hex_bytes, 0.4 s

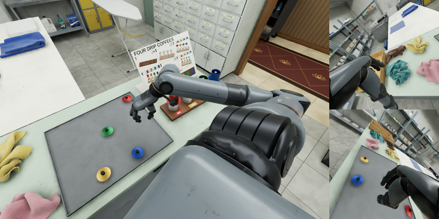R -88 505 371, -4 100 0, -97 -4 -22, 27, tips 17 25 123, 26 69 124, 6 69 124, -13 40 67. L -586 296 -209, 1 100 0, 89 0 -46, 96, tips 17 13 122, 29 -106 123, 6 -107 125, -18 -107 121. Base. Head -52 50. Camera 660, 0 77 64, 100 0 0

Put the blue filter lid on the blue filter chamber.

A819A6A067EF813474B91800800800800800800800800800800800800800800800800800800000800800800800800800800800800800800800800800800800800
